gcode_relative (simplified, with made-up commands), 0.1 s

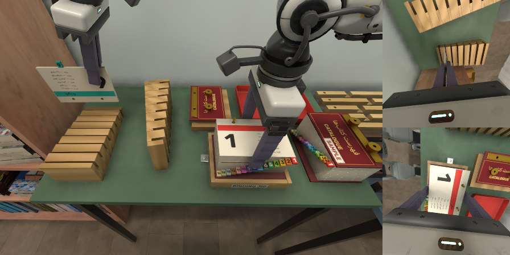R 390 -134 91, 0 0 -100, 100 -3 0, 110. L 512 227 170, 0 26 -97, -100 -1 -1, 5. Base. Head 0 50. Camera 147 0 421, 64 0 -77, 0 -100 0

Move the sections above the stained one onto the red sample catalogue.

T1 G91 G1 X0.5 Y-0.5 Z-0.5 A0.0 B0.0 C0.3 S117.9
T2 G91 G1 X0.0 Y0.0 Z0.0 A0.0 B0.0 C0.0 S5.3
